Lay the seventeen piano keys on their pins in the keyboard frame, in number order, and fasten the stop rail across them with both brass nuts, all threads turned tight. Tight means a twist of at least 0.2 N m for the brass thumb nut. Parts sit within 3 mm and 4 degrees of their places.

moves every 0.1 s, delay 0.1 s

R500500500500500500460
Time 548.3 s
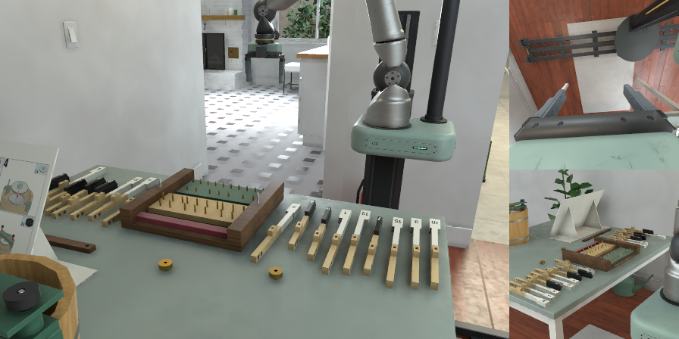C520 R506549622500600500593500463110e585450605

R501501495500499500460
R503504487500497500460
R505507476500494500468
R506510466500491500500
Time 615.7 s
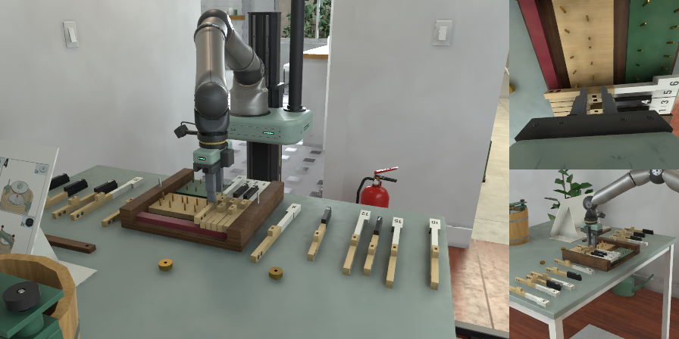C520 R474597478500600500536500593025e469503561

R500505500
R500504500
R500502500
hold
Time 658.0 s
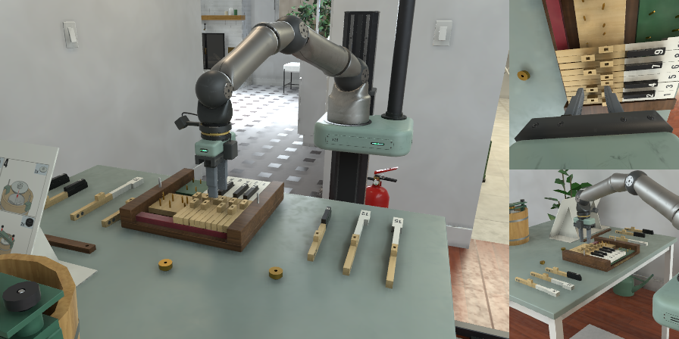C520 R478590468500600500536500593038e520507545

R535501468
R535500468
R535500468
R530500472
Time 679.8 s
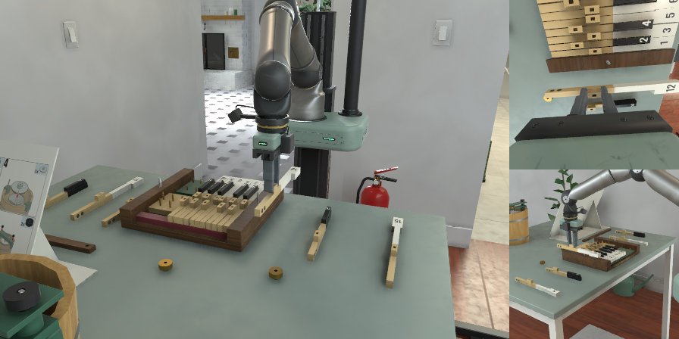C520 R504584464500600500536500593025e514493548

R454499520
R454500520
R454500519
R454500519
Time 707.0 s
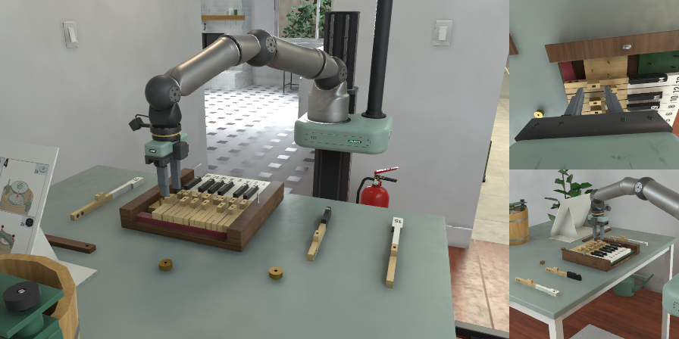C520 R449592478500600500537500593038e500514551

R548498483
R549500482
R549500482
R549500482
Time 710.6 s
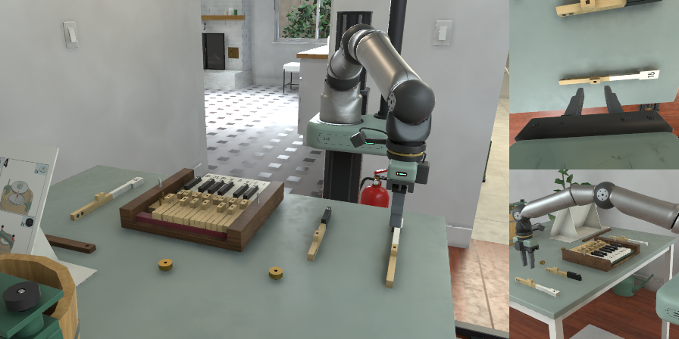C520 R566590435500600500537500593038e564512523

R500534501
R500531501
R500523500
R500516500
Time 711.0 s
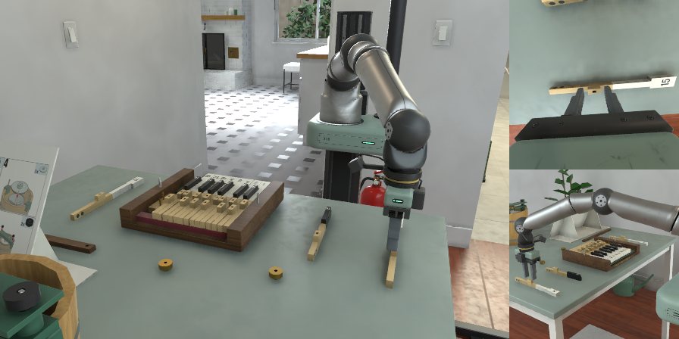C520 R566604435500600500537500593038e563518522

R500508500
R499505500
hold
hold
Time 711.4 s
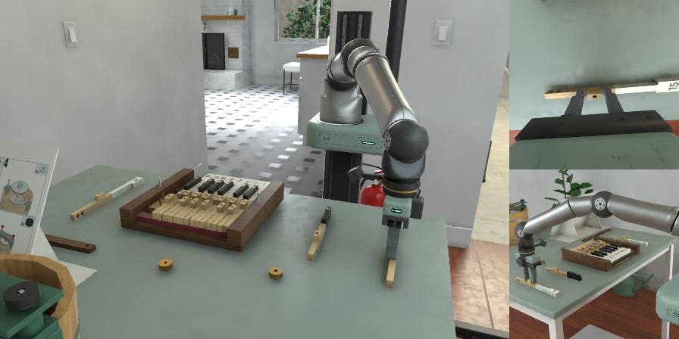C520 R566608435500600500537500593038e563520521

R500500500500500500475
hold
hold
hold
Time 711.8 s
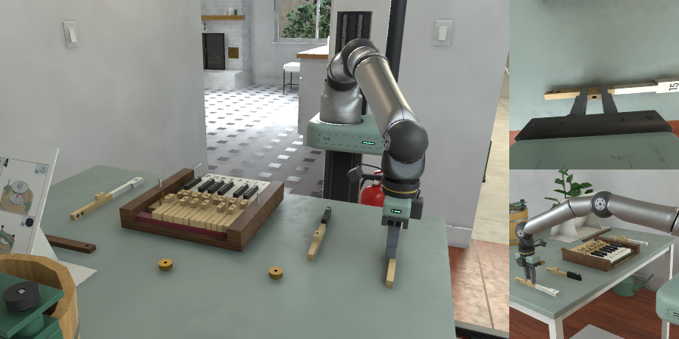C520 R566608435500600500537500593025e563521521

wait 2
R500498500
R500493500
R500485500
R500475501
R497468502
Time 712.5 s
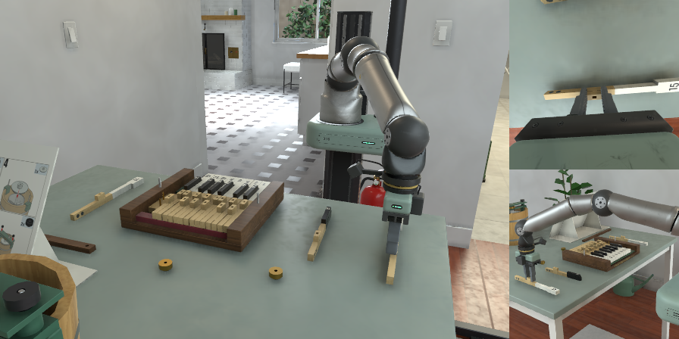C520 R566604435500600500537500593025e563519522

R487462505
R476462511
R465471516
R457485519
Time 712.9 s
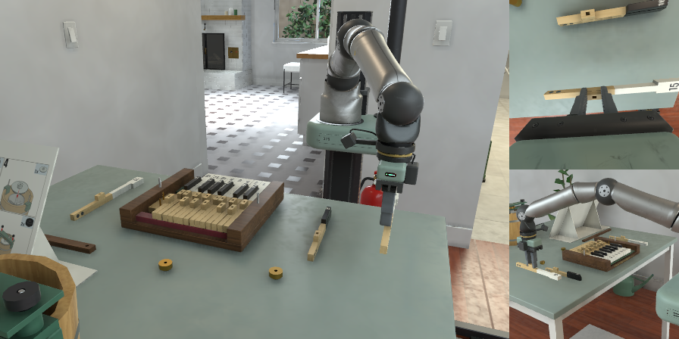C520 R559587439500600499536501593025e557504527

R452495521
R451498522
R452499521
R452500521
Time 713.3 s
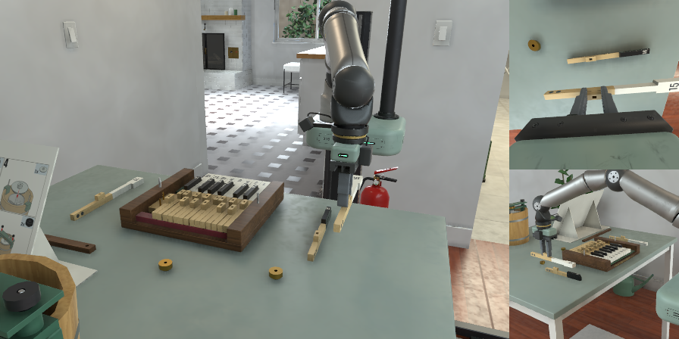C520 R540585447500600500537500593025e548498532

R452500522
R451500522
R451500522
R452500521
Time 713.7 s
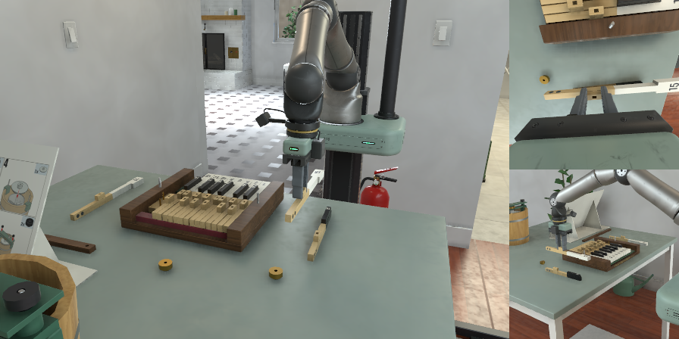C520 R516585458500600500537500593025e535493541

R452499521
R452500522
R452500522
R452500521
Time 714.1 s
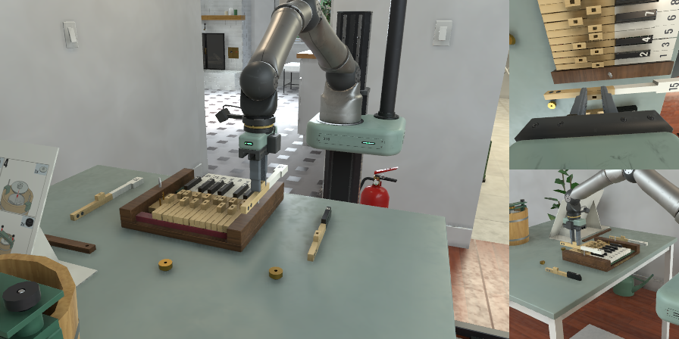C520 R497585466500600500537500593025e527493545

R452500521
R451500521
R451500521
R452500521
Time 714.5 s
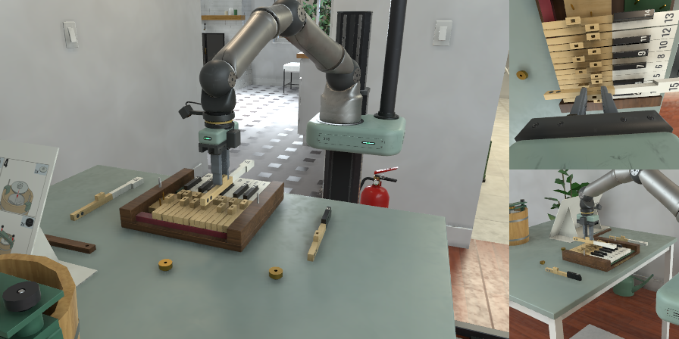C520 R475585476500600500536500593025e517497550

R452500522
R453501521
R461506517
R472511513
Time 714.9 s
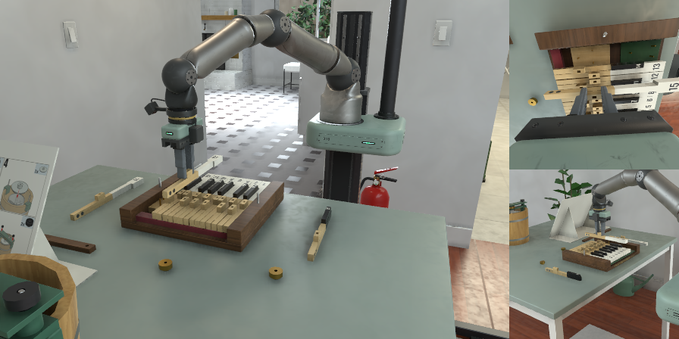C520 R451585486500600500537500593025e506507555

R483513507
R493512503
R498507501
hold
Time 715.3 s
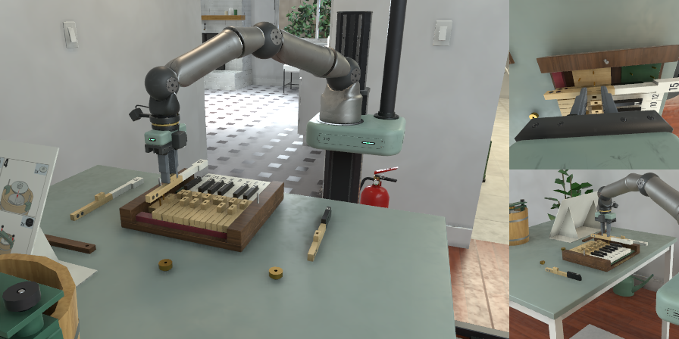C520 R445590489500600500536500593025e504511555

hold
hold
R500501500
R500504499
R500505499
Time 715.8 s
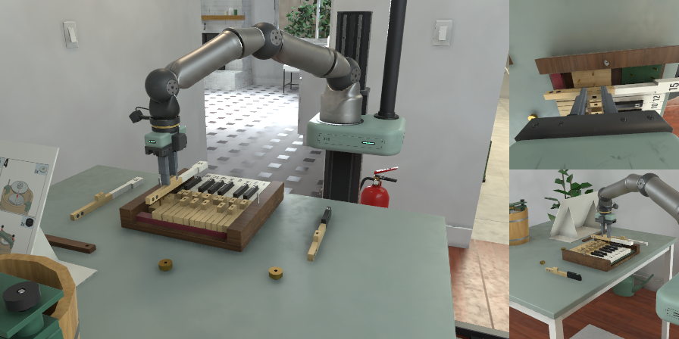C520 R445591489500600500537500593025e504511555

R500505500
R501505500
R500506500
R500505500
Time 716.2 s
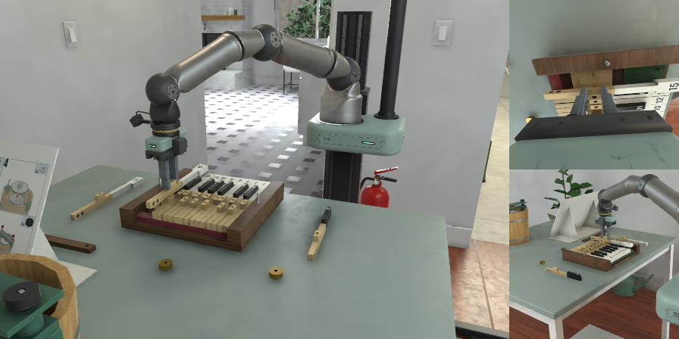C520 R445594489500600500537500593025e503512555

R500505500
R500506500
R500506500
R500505500
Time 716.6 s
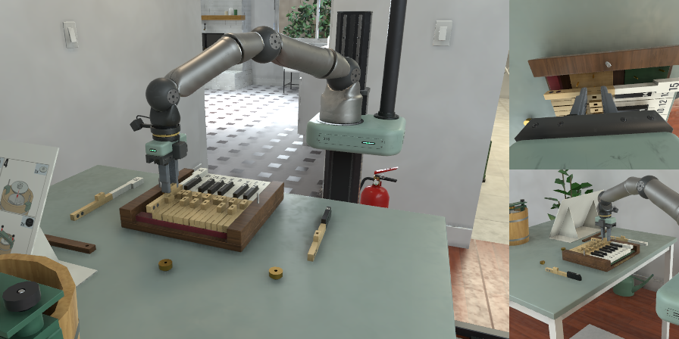C520 R445596489500600500537500593025e503514554

R500505500
R500506500
R500505500
R500504500
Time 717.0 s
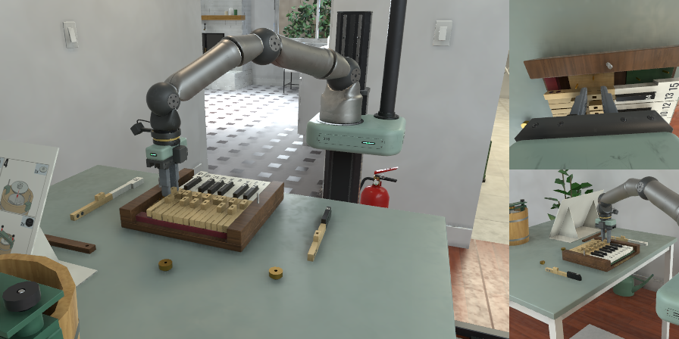C520 R445599489500600500537500593025e503515554

R500502500
hold
hold
R500501500500500500513
hold
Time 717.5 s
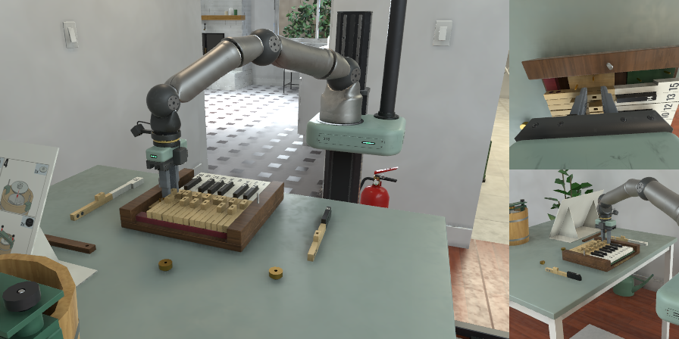C520 R445599489500600500537500593027e503516554

hold
hold
R500499500
R501491500
R503482499
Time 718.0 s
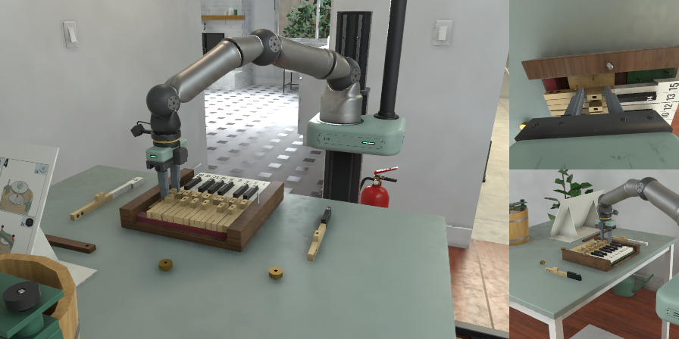C520 R445598489500600500537500593038e503515554

R513477494
R526480488
R538487482
R545496480
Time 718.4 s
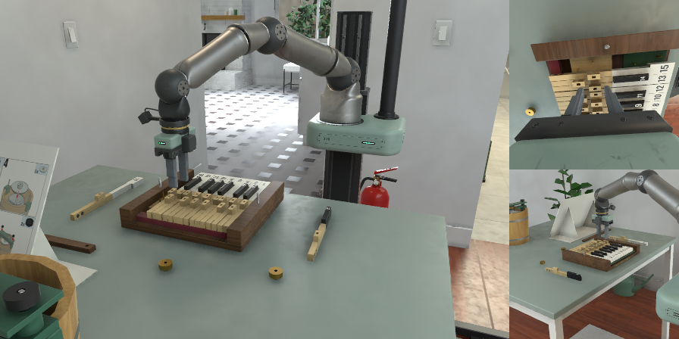C520 R453590485500600500537500593038e506508554

R548500479500499499500
R547500479
R547500478500499500500
R548500478
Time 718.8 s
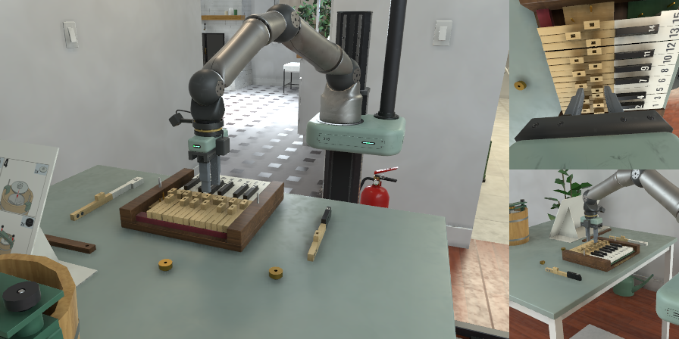C520 R474590476500600500536500593038e515500550

R548500478
R547500478
R547500479
R547499479500499500500
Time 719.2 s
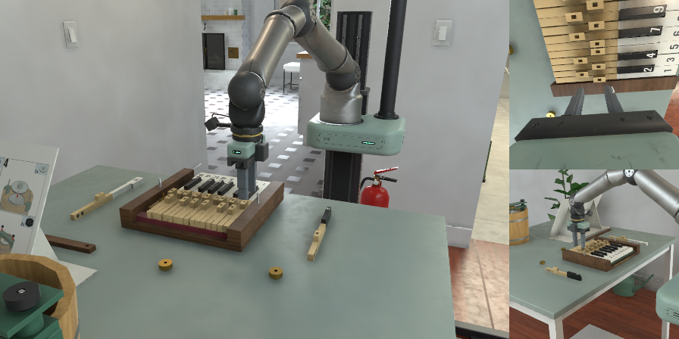C520 R496590466500600500535500594038e525496544

R548500478
R548500478
R547500479
R547500479
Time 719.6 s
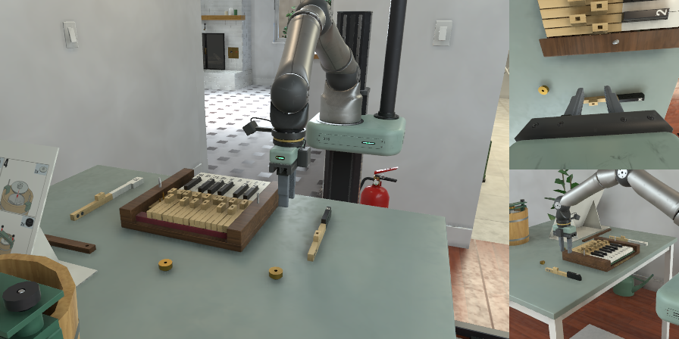C520 R517590456500600500534500594038e535496539

R547500478500499500500
R547500478
R547500479
R544501481
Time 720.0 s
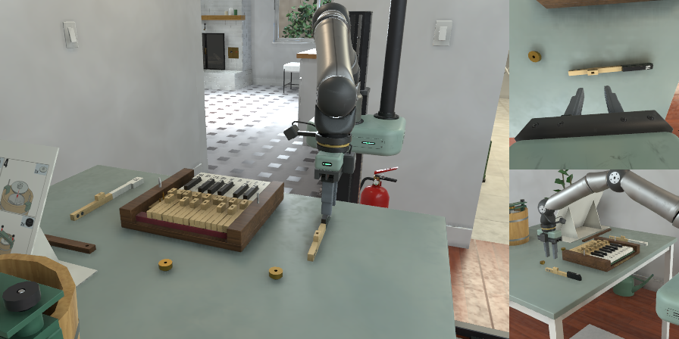C520 R538590447500600500534500594038e546500532

R535501484
R526500488
R513500494
hold
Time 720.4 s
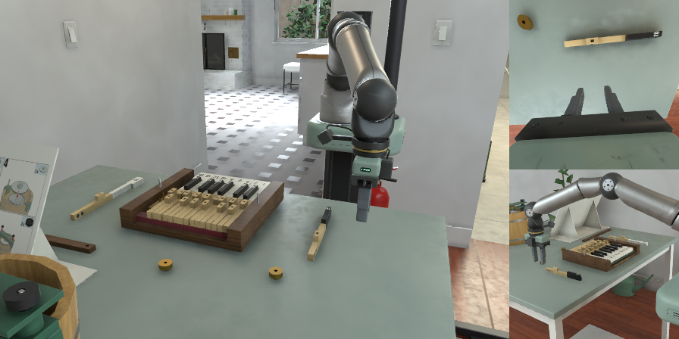C520 R553590440500600500534500594038e555505527

R500500500
hold
R500500500500499500500
hold
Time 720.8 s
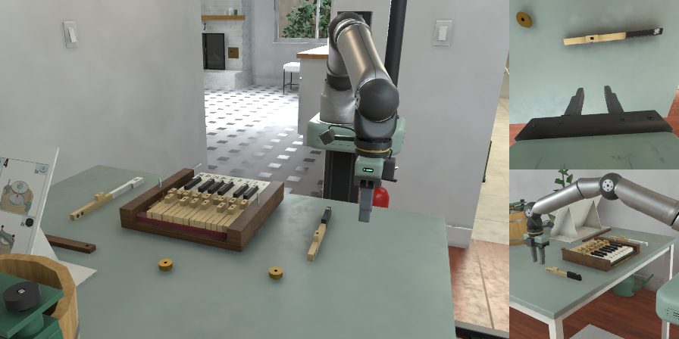C520 R553590440500600500533500594038e555505527

B500495500
B500482500
B499466500
B499456500
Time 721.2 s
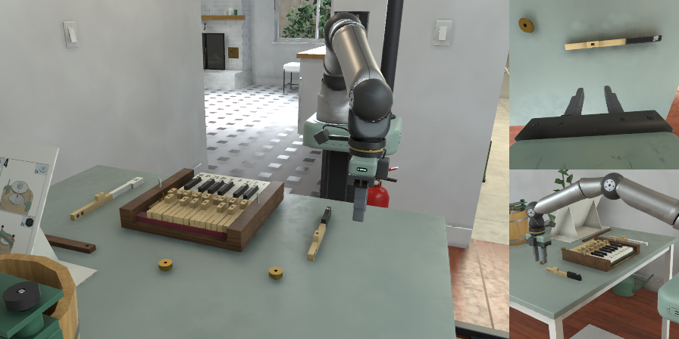C520 R548590442500600500533500594038e552505528

B501454500
B500460500
B499474500
B500490500
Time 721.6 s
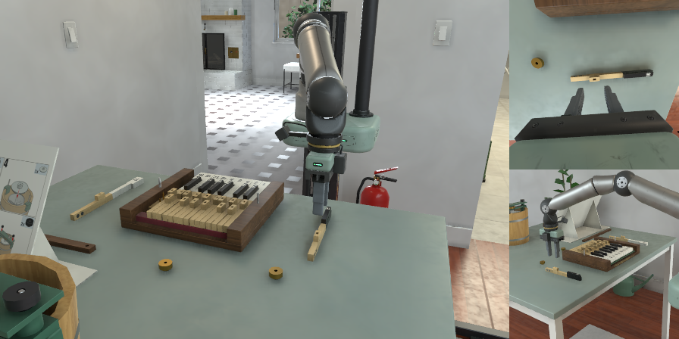C520 R529590450500600500533500594038e532505536

hold
hold
hold
hold
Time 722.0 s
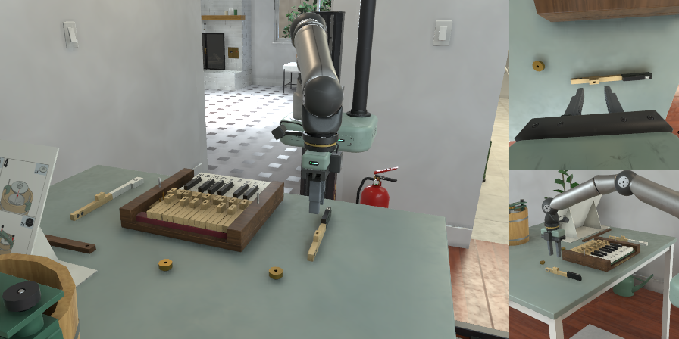C520 R529590450500600500533500594038e532505536

hold
R500514500
R501528500
R501533500500501500500
R500530500
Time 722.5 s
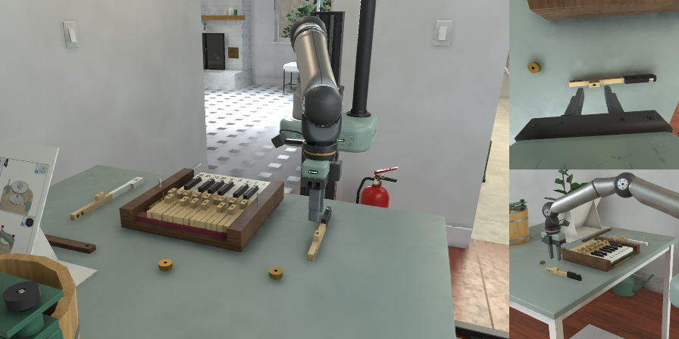C520 R530598450500600500533500594038e532510535

R500523500
R500515500
R500508500
R500505500
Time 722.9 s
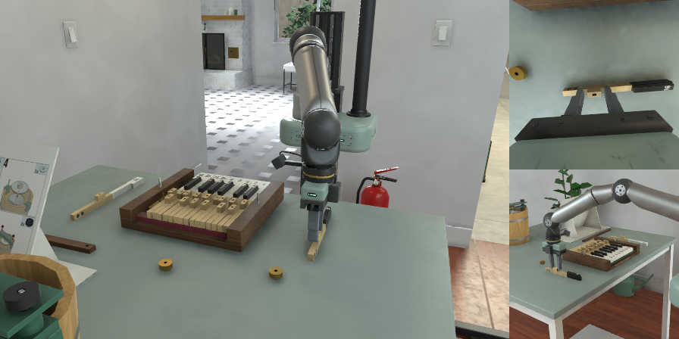C520 R530607450500600500534500594038e532514533

hold
hold
R500500500500500500475
hold
